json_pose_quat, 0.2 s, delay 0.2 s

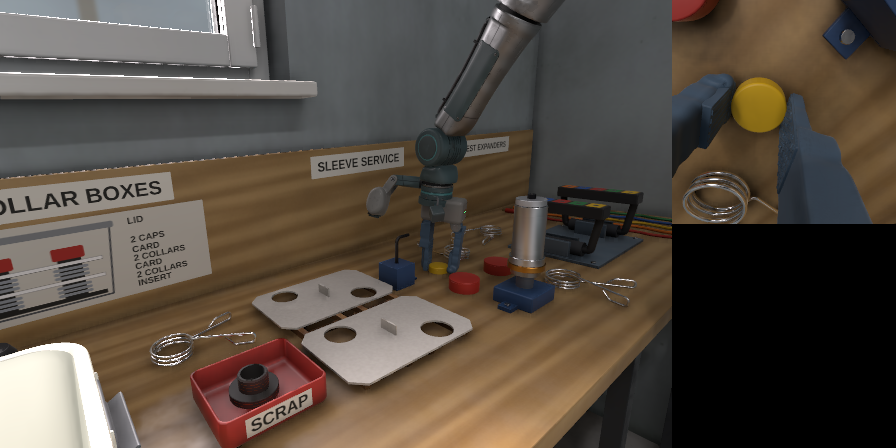R 647 -211 794, 7 1 -100, 99 10 7, 38. Camera 360 553 1099, 55 -80 -25, -83 -56 -4
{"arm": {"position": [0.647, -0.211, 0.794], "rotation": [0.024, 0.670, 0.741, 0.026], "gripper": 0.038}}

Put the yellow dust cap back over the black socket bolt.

{"arm": {"position": [0.647, -0.212, 0.836], "gripper": 0.000}}
